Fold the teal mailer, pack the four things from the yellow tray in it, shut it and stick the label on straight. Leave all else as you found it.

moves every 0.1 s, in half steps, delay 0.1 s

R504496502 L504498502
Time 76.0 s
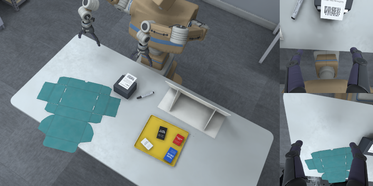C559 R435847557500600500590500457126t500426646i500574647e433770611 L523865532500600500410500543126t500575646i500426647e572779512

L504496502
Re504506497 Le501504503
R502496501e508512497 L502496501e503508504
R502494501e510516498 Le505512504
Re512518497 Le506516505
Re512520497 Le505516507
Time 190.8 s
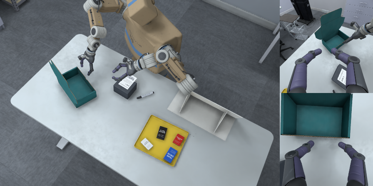C559 R430874517470593477439500579066t500458646i500541646e444796584 L482820471418557500499499600025t500521646i500480646e582802446

B494520525
B491530539
B488538550
B485546561
B483552568
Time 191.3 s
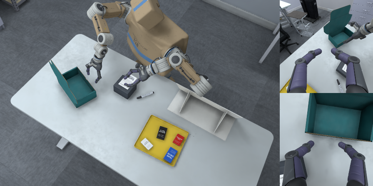C559 R447874498473593474431500572066t500458646i500541646e453796567 L503820458419557491488500599025t500521646i500480646e605802444

B482556573
B480558577
B480557575
B482555572
B484550567
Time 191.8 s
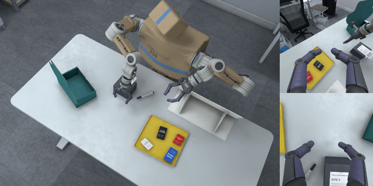C559 R503874456481593468412499548066t500458646i500541646e492796520 L569820434425557467460499591025t500521646i500480646e675802453

B485545560
B488538549
B491528537
B495518524
B498509511
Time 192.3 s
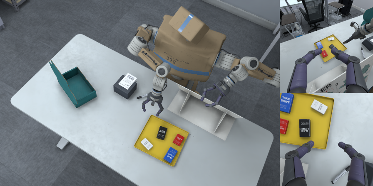C559 R543874439488593465405499531066t500458646i500541646e516796502 L612820430432557454443499582025t500521646i500480646e708802466

B504509502
B513518499
B521531499
B526538499
B526538499
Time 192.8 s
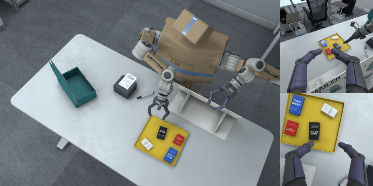C559 R549874432489593464405500530066t500458646i500541646e523796494 L618820423433557453442500582025t500521646i500480646e714802459

B522532500
B514520500
hold
hold
hold
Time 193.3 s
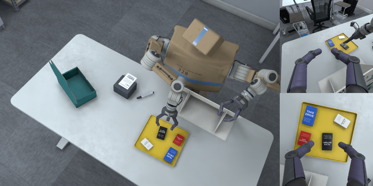C559 R559874418488593465405500530066t500458646i500541646e531795481 L628820409433557453443499582025t500521646i500480646e723802445

hold
L504500497500500500500
hold
hold
R497522505
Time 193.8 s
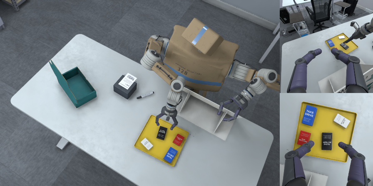C559 R559874418488593465405500530066t500458646i500541646e532796481 L628820409433557453443500582025t500521646i500480646e723802446

R496548505
R496564505 L499498502
R496566505
R497566505
R497562505t500505500i500495500
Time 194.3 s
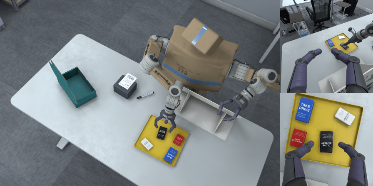C559 R558889418488593465405500530066t500458646i500541646e530805477 L628820409433557453443500582025t500521646i500480646e723802446

R498550504
R498536504t500505500i500495500
R499516502t500505500i500495500
Rt500505500i500495500
Rt500505500
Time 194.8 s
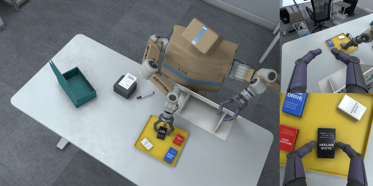C559 R558898418488593464405500530056t500464646i500537646e530810475 L628820410433557453443500582025t500521646i500480646e723802446

Rt500505500i500495500
R498502504t500505500i500495500
Rt500505500
Rt500505500i500495500
Rt500506500
Rt500503499
Rt500508498i500489498
R496498503t500513496i500481495
R498492504t500514496i500480495
